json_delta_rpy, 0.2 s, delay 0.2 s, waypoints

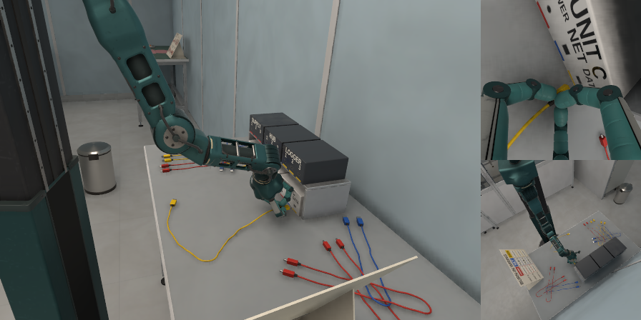R 502 206 26, 55 22 -81, 70 -64 31, 7, tips 0 -15 137, 0 0 132, -18 10 136. Base. Camera 312 -667 596, 5 90 -42, 100 -4 3

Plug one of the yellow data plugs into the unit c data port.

{"arm": {"position": {"x": 11.4, "y": 4.1, "z": -0.2}, "rotation": {"roll": -0.2, "pitch": 0.3, "yaw": 0.3}, "grip": 0.00, "thumb": {"thumb_x": 0.0, "thumb_y": 4.5, "thumb_z": -3.0}, "index": {"index_x": 0.7, "index_y": 0.4, "index_z": 0.0}, "middle": {"middle_x": 9.0, "middle_y": -3.0, "middle_z": -6.0}}}
